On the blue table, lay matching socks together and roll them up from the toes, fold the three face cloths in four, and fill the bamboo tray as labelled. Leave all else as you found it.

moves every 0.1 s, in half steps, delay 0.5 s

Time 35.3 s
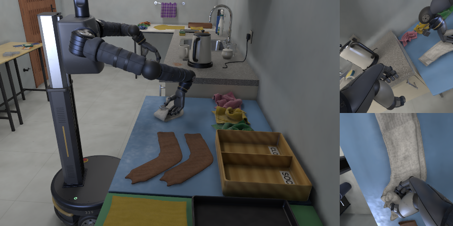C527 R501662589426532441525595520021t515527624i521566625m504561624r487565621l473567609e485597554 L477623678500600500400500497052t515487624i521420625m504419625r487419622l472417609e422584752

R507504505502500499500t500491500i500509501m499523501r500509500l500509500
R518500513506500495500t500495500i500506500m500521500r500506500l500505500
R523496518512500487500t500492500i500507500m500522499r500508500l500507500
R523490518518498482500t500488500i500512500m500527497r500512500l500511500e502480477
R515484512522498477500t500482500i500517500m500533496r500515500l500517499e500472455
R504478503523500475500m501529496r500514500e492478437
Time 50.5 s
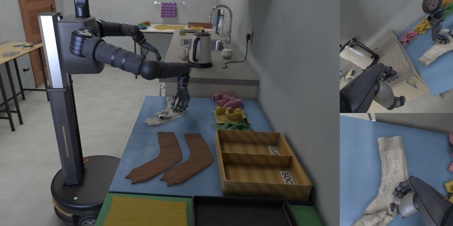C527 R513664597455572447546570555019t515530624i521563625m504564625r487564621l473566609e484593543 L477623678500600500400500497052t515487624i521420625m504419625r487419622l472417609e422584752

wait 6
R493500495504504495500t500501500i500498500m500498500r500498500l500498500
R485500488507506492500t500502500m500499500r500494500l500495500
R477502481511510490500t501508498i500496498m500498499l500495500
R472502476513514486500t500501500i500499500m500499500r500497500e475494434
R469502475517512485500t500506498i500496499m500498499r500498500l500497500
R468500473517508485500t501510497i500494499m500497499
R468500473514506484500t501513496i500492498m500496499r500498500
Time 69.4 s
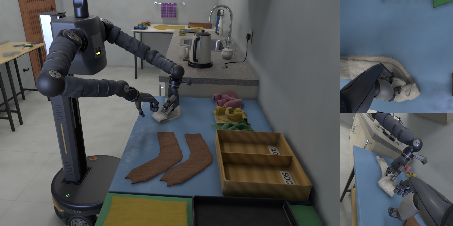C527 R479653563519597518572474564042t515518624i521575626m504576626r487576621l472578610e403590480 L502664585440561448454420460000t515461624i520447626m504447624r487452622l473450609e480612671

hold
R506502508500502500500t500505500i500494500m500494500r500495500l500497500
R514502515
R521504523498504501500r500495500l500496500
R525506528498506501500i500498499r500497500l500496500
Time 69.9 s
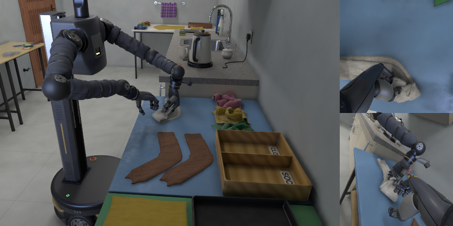C527 R479653566520596518572473564042t515518624i521575626m504576626r487576621l472578610e405593481 L502665585440560448455420460000t515461624i520447626m504447624r487452622l473450609e479612671

R525510528498506501500t500508499i500495499m500498499
R523512522498506501500t500501500i500498500r500498500l500498500 L500500500
R519514520498506501500t500505499i500497500m500498499
R517518516499504503500t500498500i500502500m500500501
R514526511497502504500i500502500
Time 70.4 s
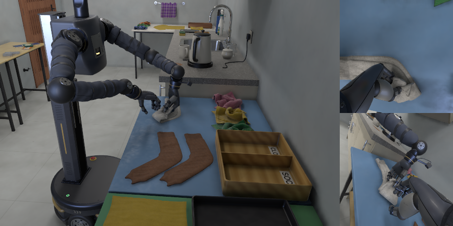C527 R483654571520597517574474562031t515523624i521569625m504570626r487571621l472573610e410598484 L502665585440560448455420460000t515461624i520447626m504447624r487452622l473450609e479612671

R512534510496500505500
R508536507
R505534504m500500499
R504528503
R503520501
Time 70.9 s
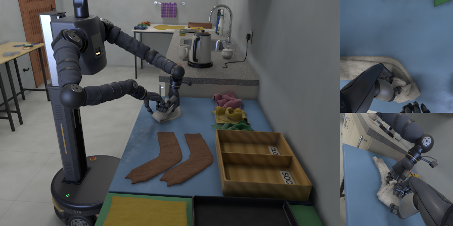C527 R488660576518597514577478559027t515526624i521568625m504569626r487569621l472571610e416605488 L502665585440560448455420460000t515461624i520447626m504447624r487452622l473450609e480612671

hold
R498504501
hold
Rm500500501
hold
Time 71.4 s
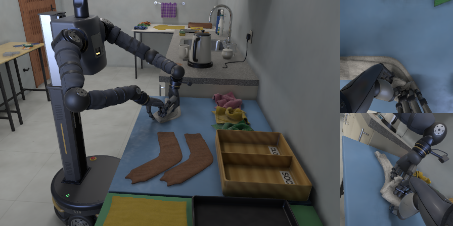C527 R490667577517598513577479560028t515525624i521568625m504569625r487569621l472571610e418609491 L502665585440560448455420460000t515461624i520447626m504447624r487452622l473450609e479612671

hold
hold
R500502500
hold
hold
R501502502
hold
R502502499
Ri500500501
R500502500t500500501
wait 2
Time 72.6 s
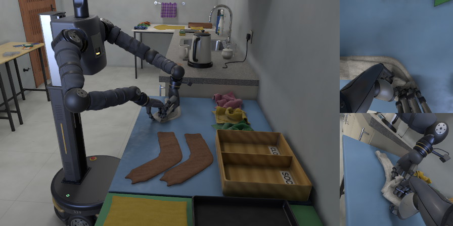C527 R490668577517598513577479560028t515525624i521568625m504568625r487569621l472571610e418610491 L502665585440560448455420460000t515461624i520447626m504447624r487452622l473450609e479612671

Rm499500500
hold
Ri500500499
L500498500t501489496i500507497m500501499r500497500l499498500
L500494500t500499499i500498499m500495500r500492500l499494500
Rt500499500m501500500 L502492499t500508501i500491500m500489501r500488500l499488500
L502492499t500511501i500490500m500489501r500485501l500486500
L500496500t500511501i500491500r500491500l501492500
Lt500510501i500496500m500497500r500495499l501494500
Lt501510501
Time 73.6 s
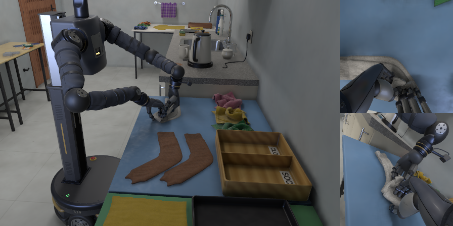C527 R490668577517598513577479560027t515526625i521568625m503568625r487569621l472571610e418609491 L502664585440560448455420460000t515461623i521446626m504446624r487449622l472448609e480612671

hold
Rt499499499m500502500 Lt502508502
Lt503508502
L499498498t503510502i500498500m500498500r500498500l500498500
Rt500499500 L510490502499498498500t504510502
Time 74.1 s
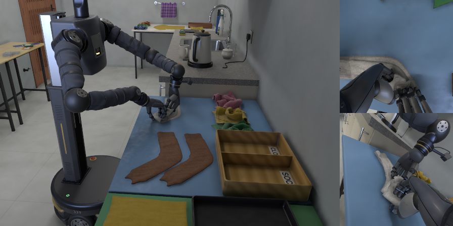C527 R490668577517598513578479559027t515526625i521568625m504567625r487569621l472571610e418609491 L502663586440561448454420460017t514468623i521435625m504435625r487436622l473435609e480611671

Rm501502501 L522480509501498497500t504511501i500497500m500497500r500496500l500497500
R499502503t500500501m501502501 L528464524505502493500t505511501i500497500m500497500r500496500l500496500
L526452538510504488500
L519444551513508482500t501500500e517458538
L509442558515512481500t498494499e516456544
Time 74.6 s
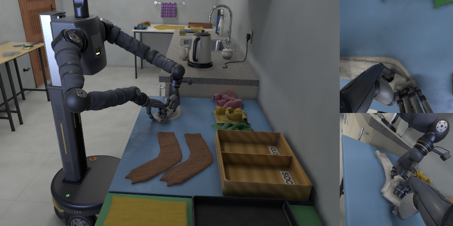C527 R490668576517598513578478559028t515525624i521568625m503568625r487569621l472571610e418610491 L504662586441561447454421460026t513474624i521434625m504434625r487434621l473432609e480611672

Rt501500500 L504444561515514481500t497493499e512458546
L502446562515514481500t498499499i500496500m500496500r500497500l500497500
L501450563514514479500t499508500i500490500m500490500r500490500l500490500
Rm500500499 L497454564512516480500l500491500
L492458567511518481500
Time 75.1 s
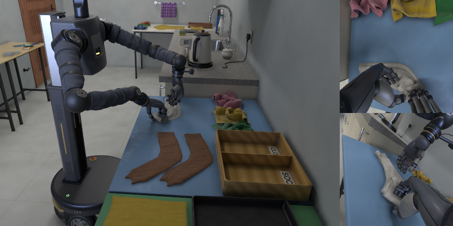C527 R490668577517598513578479559028t514525624i521568625m504569626r487569621l472571610e418609491 L509649599447574459441433456033t516479625i521431625m504431625r487430621l473428609e484602679

Rt502499500m499500500 L487460567510518479500l500498500
L481462568508518480500i500499500m500499500
L476464571508518480500
Rm500499500 L472466573510518479500
Rt501499501 L469468572510518479500
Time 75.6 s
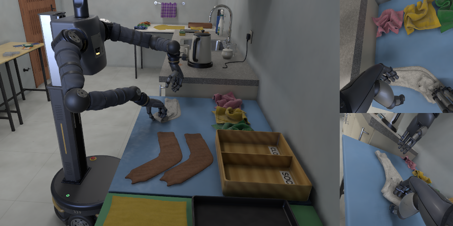C527 R490668577517598513578479560028t514526624i521568625m504569625r487569621l472571610e418609491 L508636618458588475423452459049t515485624i521421626m504421625r487421621l472419609e484593694

L467472571508518480500e463472568
L467474571509518482500
L468478573509518482500
L468482573507518483500
L467486571504516487500
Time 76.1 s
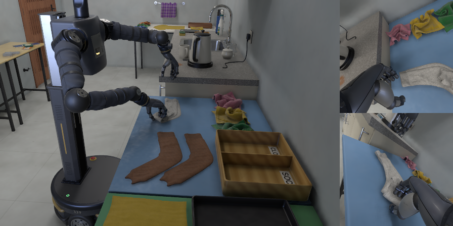C527 R490668577517598513577479560028t515526624i521568625m504568625r487569621l472571610e418609491 L501627638474596488409472470050t515486624i521421626m504421625r487420621l472418609e477587712

Rm500500501 L467488571503514489500
Rt500498500 L467490566503514492500
L480492544500510496500
Rm501500500 L493496517
hold
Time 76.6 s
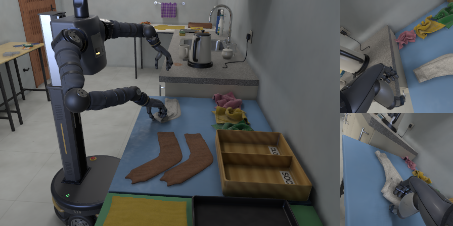C527 R490668577517598513577479560027t515526625i521568625m504568625r487569621l472571610e418609491 L494622656488599497402488483050t515486624i521421626m504421625r487420621l472418609e462581732

hold
hold
hold
hold
Rt500502500i500498500m499497499r500498500l500497500
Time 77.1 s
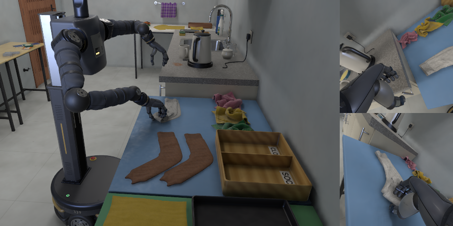C527 R490668577517598513577479560028t516525624i521568625m505568626r487569621l472571610e418609491 L489621665492600498401492490050t515486624i521421626m504421625r487420621l472418609e448578742

Rt500505500i500496500m499494500r500495500l500495500
Rl500494500
Rt499505500i500496500m500495500r500495500l501494500
Rt499504500i500496500m500494500r500495500l501494500
Rt500504500i500496500m500494500r500495500l500494500
R500504500t500505500i500495500m500494500r500495500l500494500
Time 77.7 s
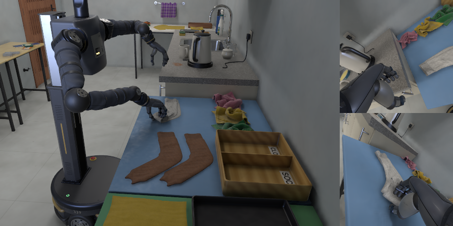C527 R490668577517598513578479560026t516526624i521567625m504567625r487568621l472570610e418609491 L489621665492600498401492490050t515486624i521421626m504421625r487420621l472418609e448578742

Rt500505500i500495500m500493499r500495500l500494500
R499504498t500505500i500495500m500493499r500495500l500494500
Rt500506500i500495500r500495500l500494499
Rt500506500i500494500r500495500l500494499
Rt500507499i500494499m501500499r500495500l500495500
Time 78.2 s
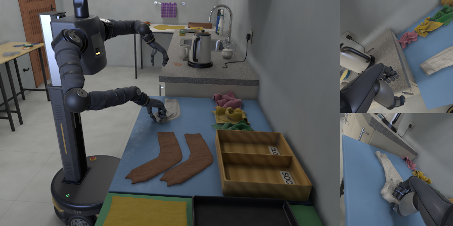C527 R490668577517598513577479560013t515532625i521561625m504560626r487560622l472560610e418610491 L489621665492600498401492490050t515486624i521421626m504421625r487420621l472418609e448578742

R499504498t500509499i500493499r500494500
Ri500492499
Rt500508497i500495498m500498500r501498500l501500500
Rt501516494i499491496m500495499r501498499
Rt502523491i499488495m500493498
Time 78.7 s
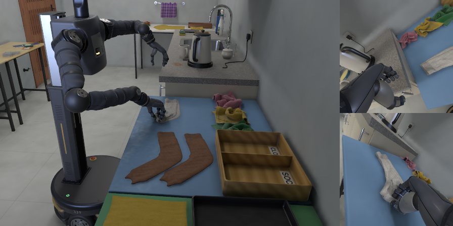C527 R490668577517598513577478560003t515537626i521555626m504554625r487552622l472550609e418610491 L489621665492600498401492490050t515486624i521421626m504421625r487420621l472418609e448578742

hold
Rl500499500
Rt502524492i498490496m500494498
hold
hold
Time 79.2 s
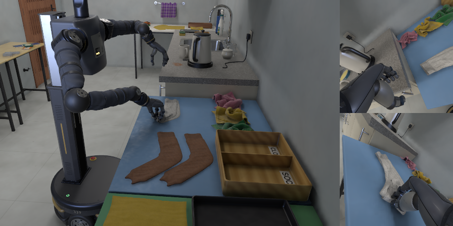C527 R490668577517598513577479560000t515538626i522551626m504553625r488547621l473549610e418610491 L489621665492600498401492490050t515486624i521421626m504421625r487420621l472418609e448578742

Rt502524491
R502500499
R502494499496500505500
R504490498494500510500
R505482502491498513500
R509474504488496515500
R510470506486494516500
R509474509488494515500
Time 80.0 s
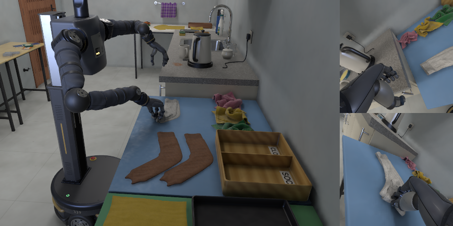C527 R490667577515598511578482560000t515538626i521551626m503553626r488547621l473548610e419609491 L489621665492600498401492490050t515486624i521421626m504421625r487420621l472418609e448578742

R512476510488492513500
R514476513488492513500 L500500500
R518478518488492513500
R518480518488492513500
R514484515492494511500
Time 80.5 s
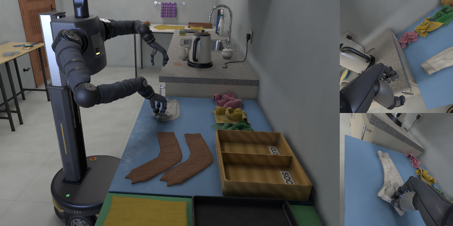C527 R491661578502600501577498564000t515538626i521551626m503553626r488547621l473548610e429604494 L489621665492600498401492490050t515486624i521421626m504421625r487420621l472418609e448578742

R511490512495496507500
hold
hold
hold
hold
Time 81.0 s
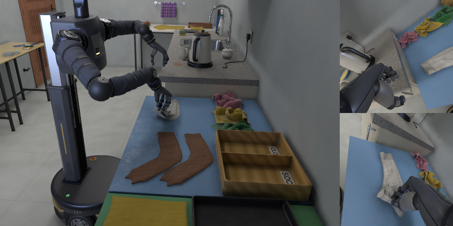C527 R495655581491599491571513569000t515538626i521551626m503552626r488547621l473548610e441600500 L489621666492600498401492490050t515486624i521421626m504421625r487420621l472418609e448578742

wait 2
R505494504496494502500
R507486510495490503500
R509480518494486505500
R512478523490482507500
R514478527488480508500
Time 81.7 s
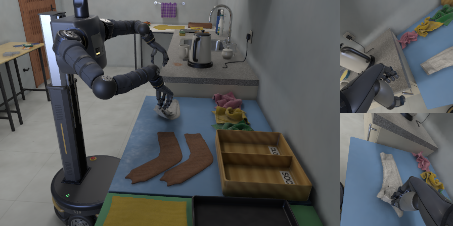C527 R496655582489599490570515569000t515538626i521551626m503552625r488547621l473548610e443600501 L489621665492600498401492490050t515486624i521421626m504421625r487420621l472418609e448578742

R514480527488480508500i499489496
R512486528490480507500
R512492528490480507500
R510498529488480506500
R511500530488482506500
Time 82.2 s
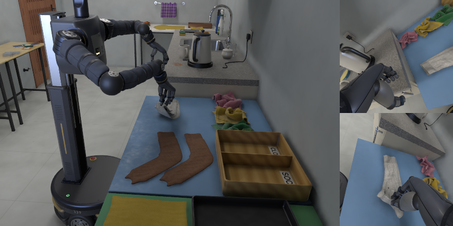C527 R499650587486597479558525578000t515538626i521552626m503552625r488547621l473548610e451596508 L489621665492600498401492490050t515486624i521421626m504421625r487420621l472418609e448578742

R509502531488482506500e533486551
R510500533485482505500e532482553
R510500533485482505500
R508502534487484505500
R506502529491486505500
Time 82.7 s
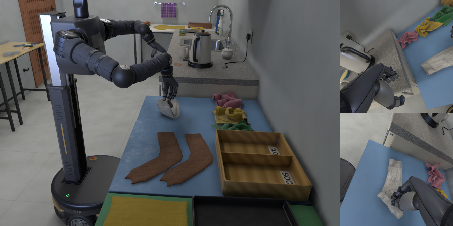C527 R501648594484593468542536583000t515539626i521552626m503552625r488547621l473548610e460593520 L489621665492600498401492490050t515486624i521421626m504421625r487420621l472418609e448578742

R504502521493490504500
R503502510
R501500502
hold
hold
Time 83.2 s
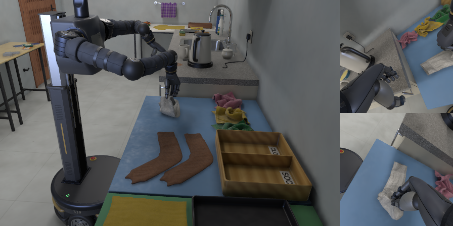C527 R504648602486588454527548584000t515539626i521552626m503552625r488547621l473548610e468590535 L489621666492600498401492490050t515486624i521421626m504421625r487420621l472418609e448578742

hold
hold
hold
hold
hold
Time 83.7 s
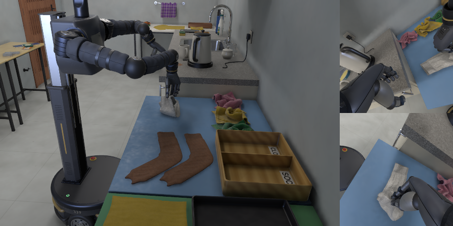C527 R504649603486587452525550583000t515539626i521552626m503552625r488547621l473548610e468590537 L489621665492600498401492490050t515486624i521421626m504421625r487420621l472418609e448578742

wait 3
R501500502494498501500
R502502504488498504500
R503502505483498506500
R501504506479498506500
R501508506476498506500
R501510506476498506500
R501510506476496506500
R502510508477496507500
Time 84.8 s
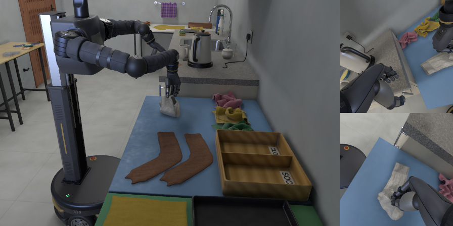C527 R505649604484583446522557579000t515539626i521552626m503552625r488547621l473548610e470589542 L489621665492600498401492490050t515486624i521421626m504421625r487420621l472418609e448578742

R502512508477498507500
R502516508476498506500
R504520507476498506500
R502522508478498505500e488524565
R501518506482498505500
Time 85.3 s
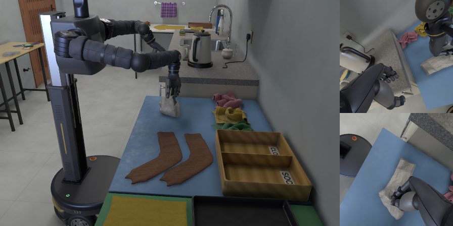C527 R505651605481567428517574565000t515539626i521552626m503552625r488547621l473548610e472588557 L489621665492600498401492490050t515486624i521421626m504421625r487420621l472418609e448578742

R500514504486498503500
hold
hold
hold
hold
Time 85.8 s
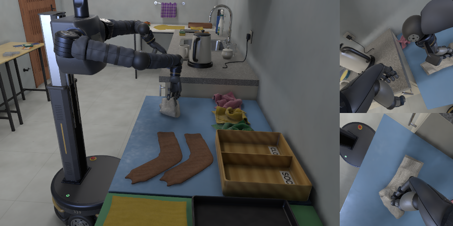C527 R506655607479548415511587547000t514539626i521552626m503552625r488547621l473548610e470592574 L489621666492600498401492490050t515486624i521421626m504421625r487420621l472418609e448578742

R501504502502500499500
R500506504504500498500
R499510507506500499500
R499514507506498499500
R498516510506498499500
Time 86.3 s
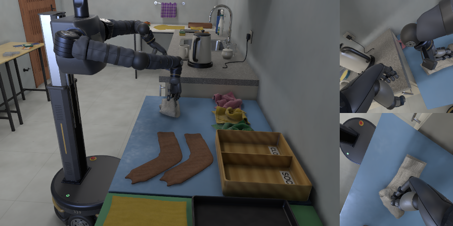C527 R506656607480547414511588546000t514539626i521552626m503552625r488547621l473548610e469592577 L489621665492600498401492490050t515486624i521421626m504421625r487420621l472418609e448578742

R498516510508498498500
R499514512513498498500
R501512511516496496500
R500512509518496495500
R498512510518498495500
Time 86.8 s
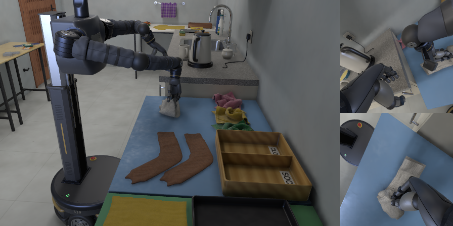C527 R506659609481551416511586550000t514539626i521552626m503552625r488547621l473548610e469594576 L489621665492600498401492490050t515486624i521421626m504421625r487420621l472418609e448578742

R499510507514498497500
R499506507511498499500
hold
R500500500502500499500
R500500500
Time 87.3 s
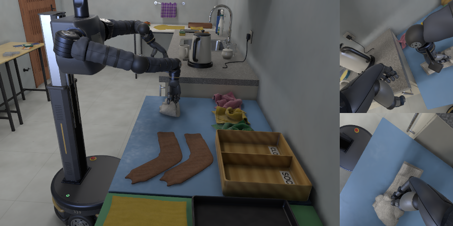C527 R506664612485564425513577563000t514539626i521552626m503552625r488547621l473548610e469596570 L489621665492600498401492490050t515486624i521421626m504421625r487420621l472418609e448578742

hold
hold
hold
R499500498508500498500
R500498496516500496500
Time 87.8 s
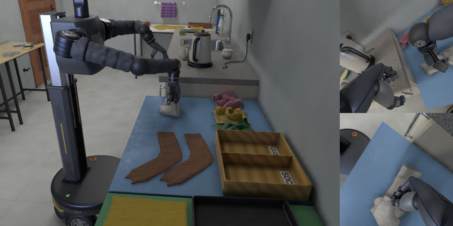C527 R506664613486567427513574566000t514539626i521552626m503552625r488547621l473548610e469597568 L489621665492600498401492490050t515486624i521421626m504421625r487420621l472418609e448578742

R501498493525502496500
R500496491531504495500e498506429
R500496491535504493500e494508422
R500498491535504493500
R499500489535502493500
R499500489534502492500
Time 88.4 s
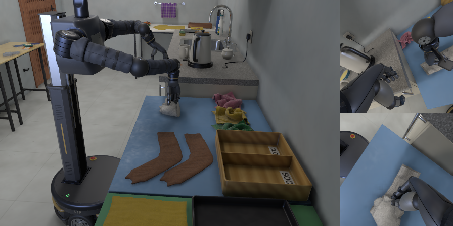C527 R506664613488577437515564575000t514539626i521552626m503552625r488547621l473548610e469598561 L489621665492600498401492490050t515486624i521421626m504421625r487420621l472418609e448578742

R499500489534504492500
R498502487534504492500
R498506487534502492500
R498506487534502492500
R498506487529502494500
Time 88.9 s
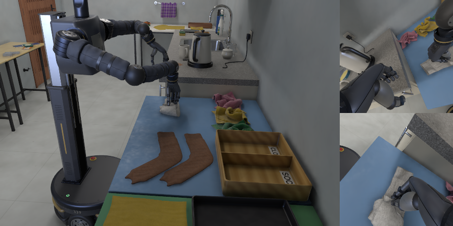C527 R506664611492592463520538590000t514539626i521552626m503552625r488547621l473548610e465602541 L489621665492600498401492490050t515486624i521421626m504421625r487420621l472418609e448578742

R499504489519502497500
R500504496510502497500t503523492
hold
hold
hold
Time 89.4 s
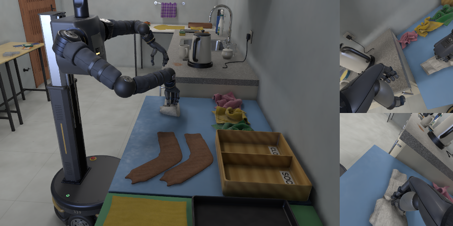C527 R506665609499600494524506597000t514539626i521552626m503552626r488547621l473548610e456610526 L489621665492600498401492490050t515486624i521421626m504421625r487420621l472418609e448578742

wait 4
R500504500
hold
R500502500
hold
hold
hold
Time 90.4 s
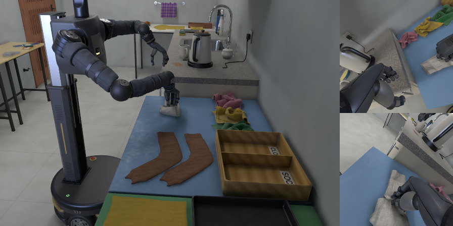C527 R506666609500600497525503597000t514540626i521552626m503552626r488547621l473548610e454611524 L489621665492600498401492490050t515486624i521421626m504421625r487420621l472418609e448578742

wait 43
R500502500506502499500
R501502502513504498500t502520493i499490496m501496498r500501500l500501500
R501502502514506497500t501507497i499498498m501501499r499507501l498508501
R501500502514506497500t501502498i500500499r500507500l499507500
R502500504515506495500t501492498i499506498m500510499r500515501l499513500
R502500504515506495500t502500498i500506499m500502500r500503500l501504499
R503498501517512494500t502491499i500513497m500509501r500508500l501507499
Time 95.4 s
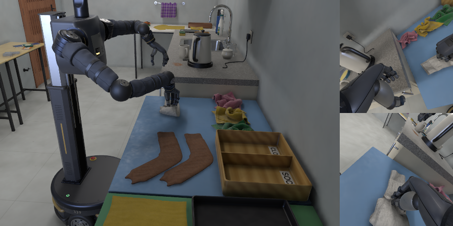C527 R506666610500600501527499596000t514540626i521553626m503552626r488547621l473549609e453612523 L489621666492600498401492490050t515486624i521421626m504421625r487420621l472418609e448578742

R501498497520518490500t501495500i501508500m500502501r500502499
R499498498520520487500t500489500i500507501m500507500r500507500l500508500
R500498496520520487500t500490500i500504502m500505500r500506500l500507500
R501498497521520489500t500491500
R501498497521520489500t500492500i500503500m500503500r500504500l500504500
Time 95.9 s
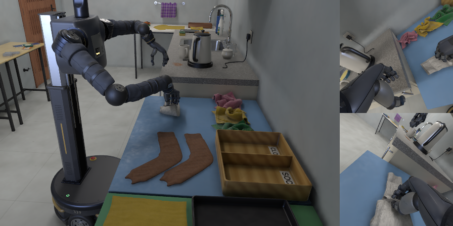C527 R507665611504599513532486594006t515536624i521556625m504558625r487559622l472560609e448616520 L489621665492600498401492490050t515486624i521421626m504421625r487420621l472418609e448578742

R500498496520520487500
R498498496522520486500t500494500i500503499m500503499r500503500l500503500
R498498496520520487500i500502500m500502500
R500500496519518488500t500497501
R499500498512510494500
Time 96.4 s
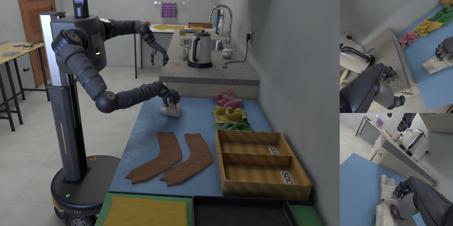C527 R507664611520593532547462580028t515524623i521567626m504567626r487567622l472569609e437623515 L489621665492600498401492490050t515486624i521421626m504421625r487420621l472418609e448578742

R500502500t500500501
hold
Rt501501501
hold
Rt500501501
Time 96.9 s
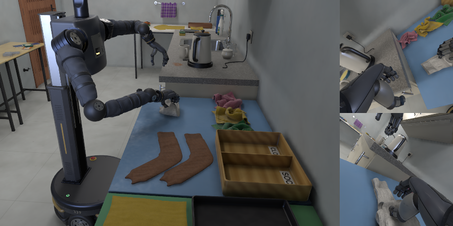C527 R508663610535583543553445564034t515521624i521569626m504569625r487570622l472572609e425632515 L489621665492600498401492490050t515486624i521421626m504421625r487420621l472418609e448578742

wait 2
Rt500500501
Rt501500500
Rt500500499
Rt500502500i500498500m500498500r500498500l500498500
R499502498t500502500
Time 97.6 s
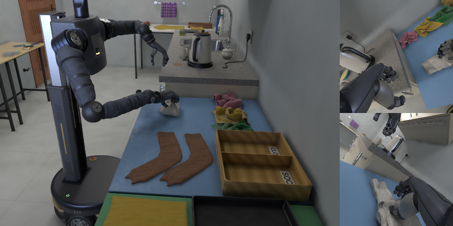C527 R508663610535583543554445564029t515525624i521569626m504569625r487570622l472572609e425632515 L489621665492600498401492490050t515486624i521421626m504421625r487420621l472418609e448578742

R496504497t500504500i500495500m500496500r500496500l500496500
R495504496501498497500t500504499i500497499m500498499r500493500l500493500
R495504496t500509498i500494499m500497499r500493500l500493500
R497504495500498500500t501514496i500492498m500496499
R498504496498498501500t501514496i500492498m500496499r500497500
R500502500491498509500t501510496m500496499r500498500l500498500
R502502504482498518500t500506498i500497499m500497499r500498500l500498500
R505500506477498521500i500498500m500497500r500498500l500498500
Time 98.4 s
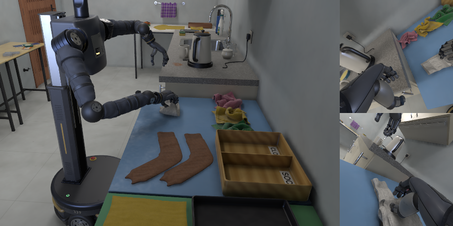C527 R507664609536583543552444564016t515533623i521563625m504565625r487562622l472564609e424632514 L489621665492600498401492490050t515486624i521421626m504421625r487420621l472418609e448578742

R507500505475498522500t500502500l500498500
R505500504475498522500t500502500i500497500m500498500r500498500l500498500
R504500503475498522500t500503500m500498500r500498500l500498500
R503502505475498522500t500501500r500497500l500498500
R503502505475498522500t500499501i499499500l500498500
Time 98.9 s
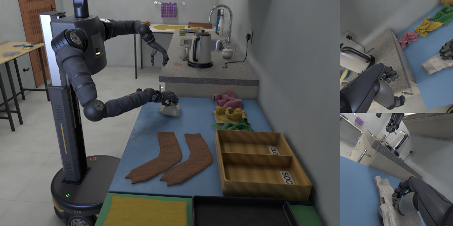C527 R507665609524592532557461572000t516545620i521557623m504560624r487559622l472561609e429630516 L489621665492600498401492490050t515486624i521421626m504421625r487420621l472418609e448578742

R505502504477498521500t500496501r500498500l500498500
R505504504477498521500t500496502i500500501m500500501
R502504504475498522500t500495502i500501501m500501501r500501500l500501500
R502504504477498521500t500493502i500503501m500502501r500504500l500504500
R501502502486498512500t499492502i500504500r500506500l500506500
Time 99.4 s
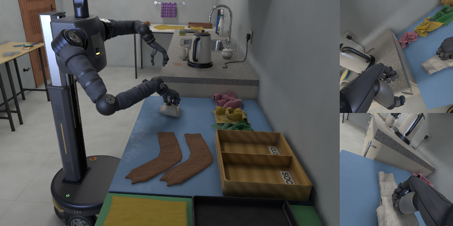C527 R507666610503599509561490579000t516544621i521556624m504558624r487555622l472558609e441625522 L489621665492600498401492490050t515486624i521421626m504421625r487420621l472418609e448578742

Rm500502500
Rt499495501
R500500500t500496501m500501500
hold
hold
